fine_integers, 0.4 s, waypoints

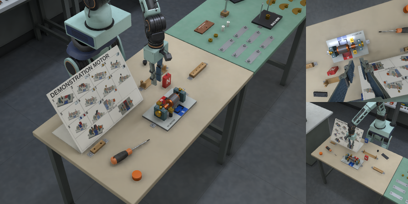R 492 -129 206, 2 0 -100, 0 -100 0, 22. Base. Camera 1245 -1118 1301, -44 56 -71, 79 62 0
49215,-12860,20597,31405,-63,377,2207,0,0,0

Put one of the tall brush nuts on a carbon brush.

43577,-17958,32546,31404,-187,761,2208,-1,-13,0
